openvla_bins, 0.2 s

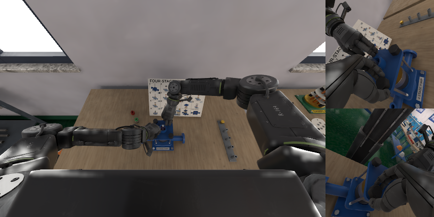R 41 71 623, -1 54 84, -39 77 -50, 25, tips 13 19 104, 20 57 105, 5 57 105, -8 33 56, -18 32 50. L -42 145 578, 0 55 84, -63 65 -43, 25, tips 13 -21 104, 20 -58 105, 5 -58 105, -8 -34 55, -18 -33 50. Base. Head 0 57. Camera 1589, 0 -54 -84

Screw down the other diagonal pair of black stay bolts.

128 128 128 127 171 194 9 129 146 123 127 121 126 127 122 125 128 128 127 128 128 126 128 128 128 128 170 195 22 129 113 123 127 134 126 128 134 125 128 128 126 128 128 126 128 128 128 128 128
